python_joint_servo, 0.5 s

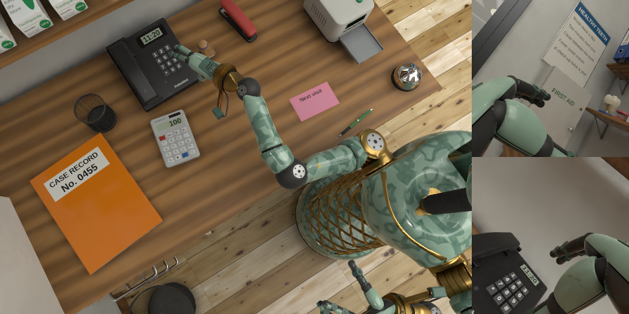R joints 109 4 -102 92 119 -41 -50, 349 -597 138, 20 -53 -82, 29 -77 57, 81, tips 13 -11 103, 18 89 104, 3 90 106. L joints 145 52 74 136 14 40 7, 350 -1 301, 22 -97 6, -89 -22 -39, 81, tips 13 10 103, 18 -89 104, 3 -89 105. Torso joints 432. Camera 469 -175 982, -12 -18 -98, -85 52 1
right.servo_j([1.900, 0.069, -1.777, 1.611, 2.068, -0.709, -0.879])
right.gripper.move(0.081)
right.move_thumb(0.013, -0.011, 0.103)
right.move_index(0.018, 0.089, 0.104)
right.move_middle(0.003, 0.090, 0.106)
left.servo_j([2.523, 0.916, 1.299, 2.372, 0.247, 0.696, 0.120])
left.gripper.move(0.081)
left.move_thumb(0.013, 0.010, 0.103)
left.move_index(0.018, -0.089, 0.104)
left.move_middle(0.003, -0.089, 0.105)
torso.move(0.432)

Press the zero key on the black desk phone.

finish()
